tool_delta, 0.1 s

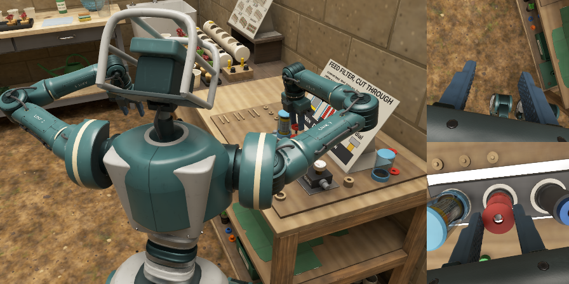R 276 671 1105, 15 98 8, 43 0 -90, 36. L -309 599 1111, 7 94 33, 98 0 -21, 51. Base. Camera 834, -2 55 83, 100 4 0

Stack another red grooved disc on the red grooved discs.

R497500516500500500494 L500500500 B500500500
